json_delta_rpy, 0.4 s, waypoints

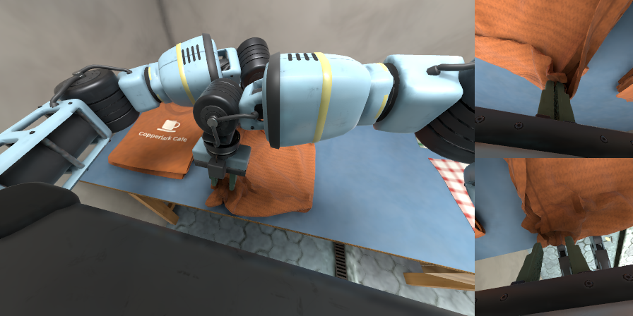R 369 98 886, -15 1 -99, 0 -100 -1, 36. L 633 69 909, 43 0 -90, 0 100 0, 3. Base. Head 14 54. Camera 201 18 1251, 56 14 -81, 25 -97 0

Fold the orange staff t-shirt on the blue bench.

{"right": {"position": {"x": -2.8, "y": -23.1, "z": -1.9}, "rotation": {"roll": 0.1, "pitch": -0.1, "yaw": 0.0}}, "left": {"position": {"x": -0.2, "y": -0.2, "z": 0.0}, "grip": 0.01}, "head": {"pan": 0.0, "tilt": -0.1}}
